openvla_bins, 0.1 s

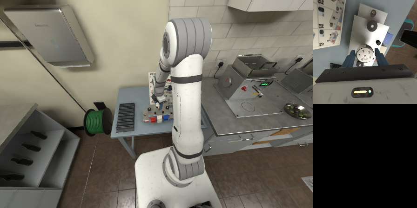R 17 7 794, 1 64 77, 46 68 -57, 56. Base. Camera 1620, 0 -64 -77

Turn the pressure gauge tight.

128 128 128 128 99 93 129 128 128 128
